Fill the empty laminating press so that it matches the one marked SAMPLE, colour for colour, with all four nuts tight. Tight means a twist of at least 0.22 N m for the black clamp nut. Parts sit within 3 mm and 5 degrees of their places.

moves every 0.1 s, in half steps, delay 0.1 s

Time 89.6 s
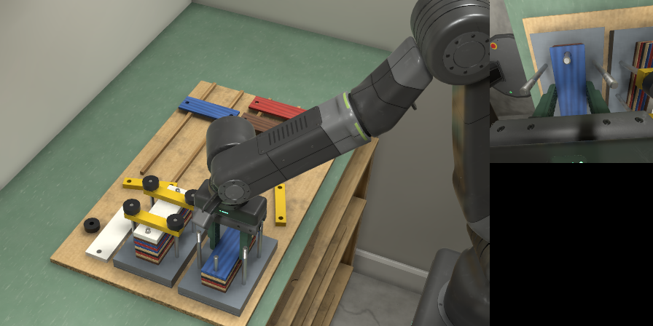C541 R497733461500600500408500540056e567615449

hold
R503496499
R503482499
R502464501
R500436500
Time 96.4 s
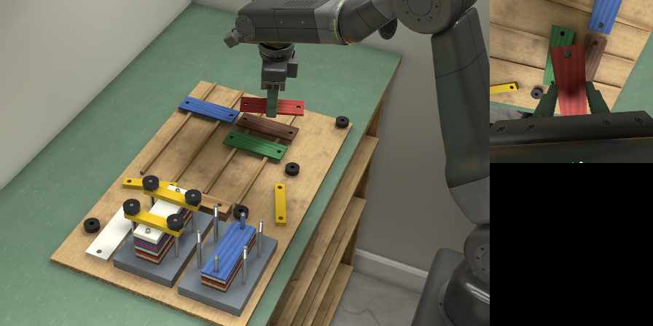C541 R515722543500600501498499600044e570619482

R474472374498450499500
R474474374500450500500
R476476375499452502500
R476476375497452501500
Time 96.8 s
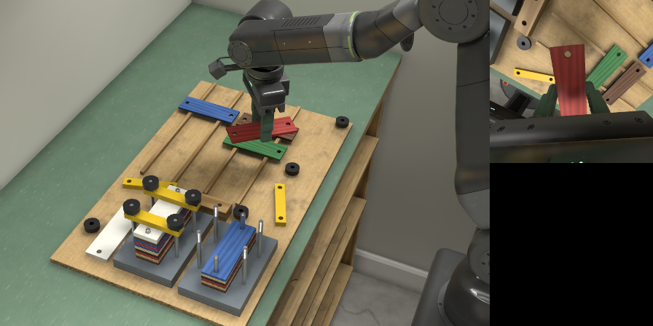C541 R510716516500600501463499593044e575613468

R473476375498450499500
R473476375500450500500
R474478374499450502500
R474482374497450501500
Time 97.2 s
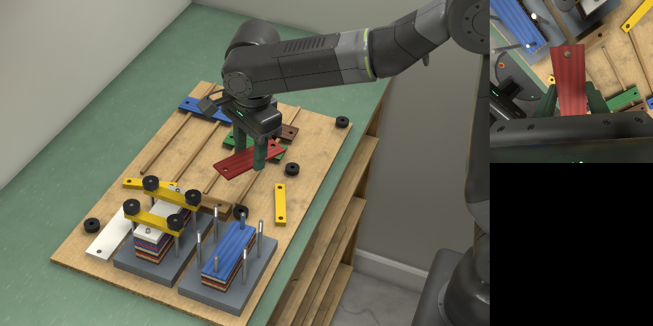C541 R504712490500600501432499573044e580611458

R473490375498452499500
R473506380498454499500
R476524391497458501500
R485536428499470502500
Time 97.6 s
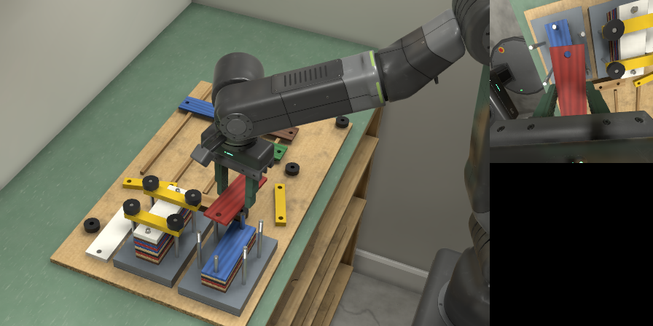C541 R498713465500600500411500546044e579611451

R493538467500486500500
R499524490
hold
R502500501499500502500
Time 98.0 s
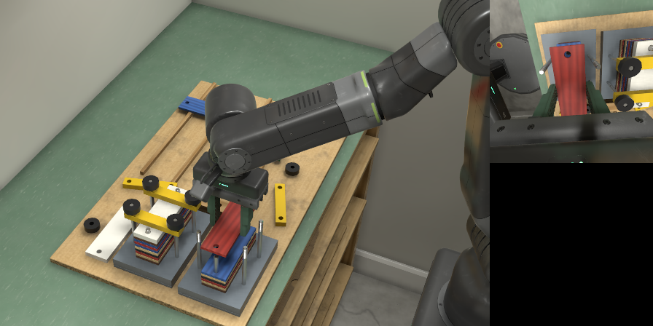C541 R497718460500600500409500540044e576612449

hold
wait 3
R501498503
R503500504
R503500504
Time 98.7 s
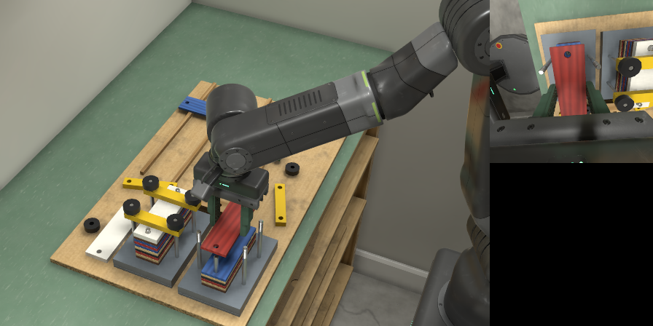C541 R497718460500600500408500540044e576612449

hold
hold
hold
R502512501
R502526501
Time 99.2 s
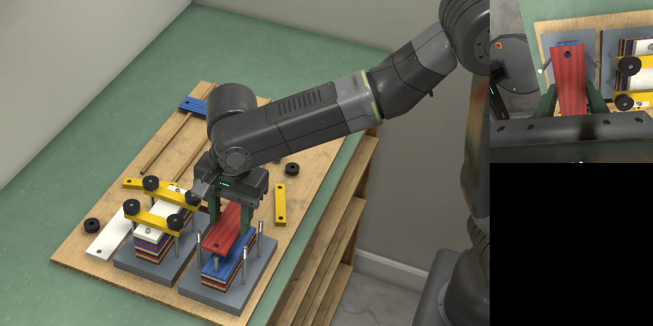C541 R497718461500600500408500540044e576612449

R502528501
R503526499
R503532499
R502540501
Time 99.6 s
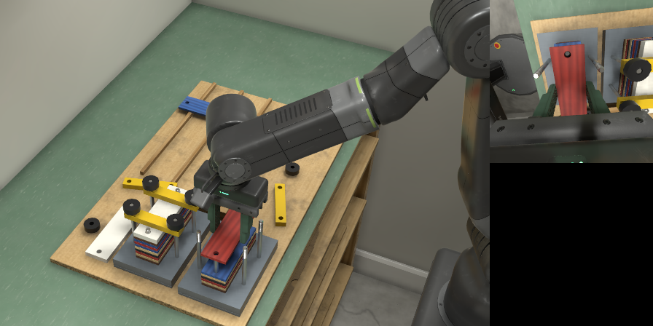C541 R497724461500600500408500540044e573613449

R502536501
R502524501500500500512
R503512499
hold
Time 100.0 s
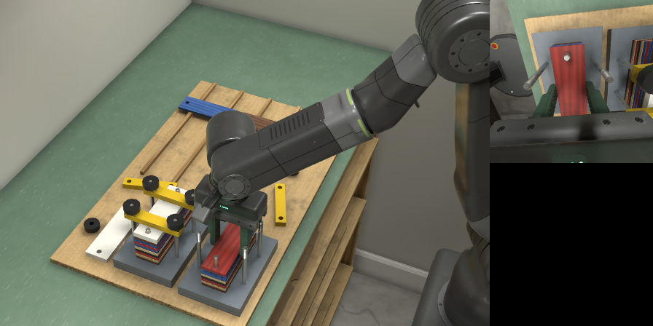C541 R497732461500600500408500540045e568615449

R502498501
R502494501
R502482501
R502466501
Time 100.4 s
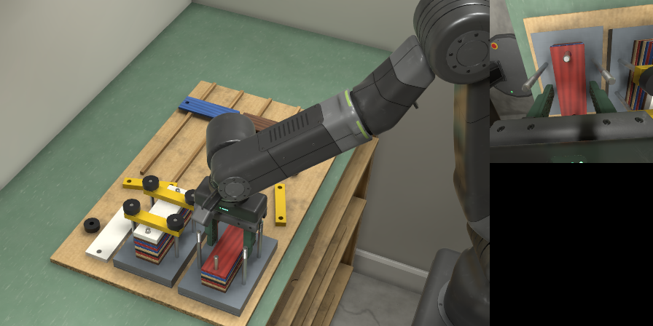C541 R497732461500600500408500540056e568615449

R502442501
R502426501
R503432499
R503454499
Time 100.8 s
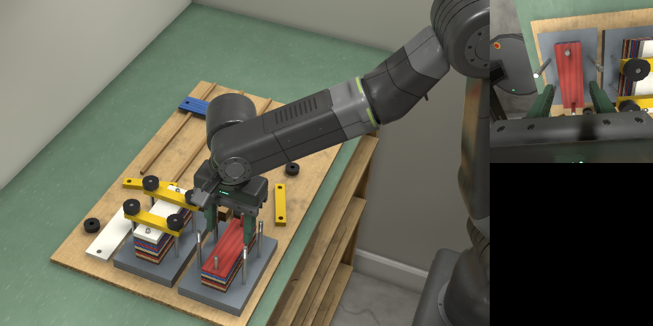C541 R497719461500600500408500540056e576612449

R502478501
R502492501
hold
hold
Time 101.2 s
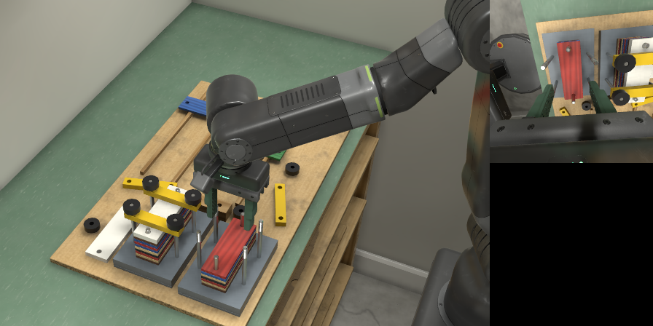C541 R497714461500600500408500540056e578611449

R500494516500506500500
R498490537500514500500
R493496571500528500500
R488508601500540500500
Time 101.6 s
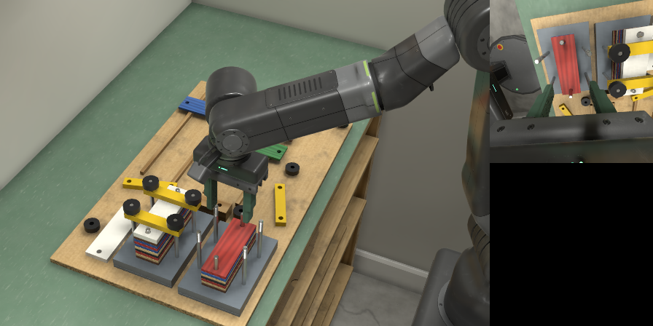C541 R496713469500600500413500550056e576612452

R486518620500548500500
R486522625500550500500
R486522625500550500500
R486522625502550501500
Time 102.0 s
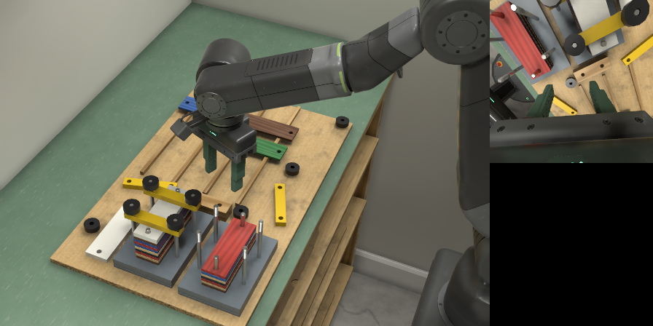C541 R493717491500600499433501574056e570614459

R486522625502550501500
R488522626502550501500
R488522626502552501500
R486522625502552501500
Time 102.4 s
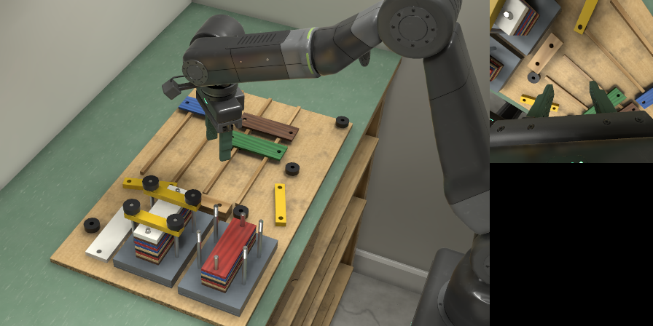C541 R490723521500600499469500595056e558623474

R484522624502550501500
R486524625501550498500
R486522625500550500500
R485524622502550501500
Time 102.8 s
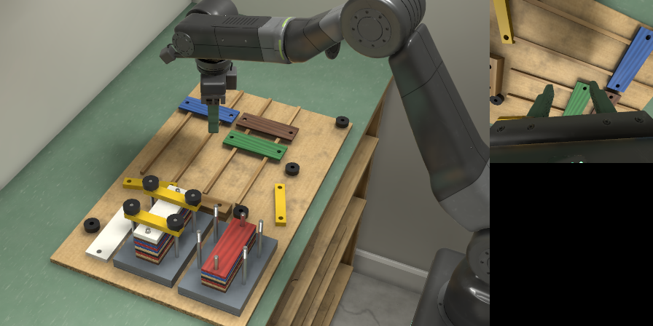C541 R487727545501600499502501600056e552631486

R487524619502548501500
R488528608502544501500
R492528578502532501500
R495526543502518501500
